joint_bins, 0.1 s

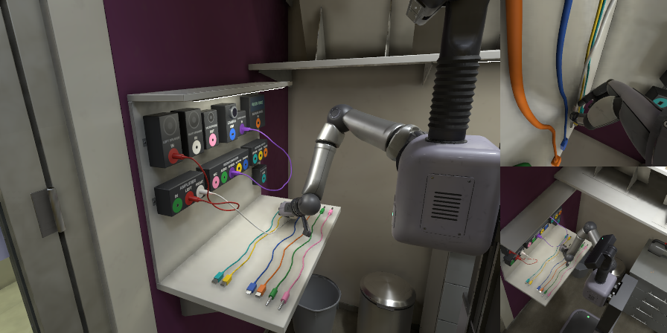R joints 112 36 19 117 29 79 -92, 461 -306 15, 2 -78 -62, 100 3 0, 8, tips 13 25 104, 13 53 106, 6 37 62, -9 34 56. Torso joints 803. Base. Camera 143 675 534, 42 -86 -30, -90 -43 -4

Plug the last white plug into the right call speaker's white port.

128 128 128 128 128 128 128 25 128 128 128 128 128 128 128 128 128 128 128 128 128 128 128 128
